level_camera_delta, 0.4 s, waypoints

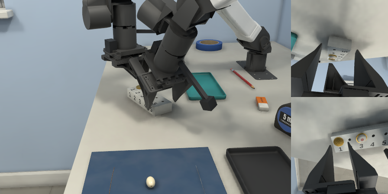R -20 261 710, -2 100 1, 52 2 -85, 36. L 32 285 602, -29 82 49, -86 1 -52, 75. Camera 317, -1 41 91, 100 3 0

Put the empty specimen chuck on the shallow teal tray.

R498506500 L496510504
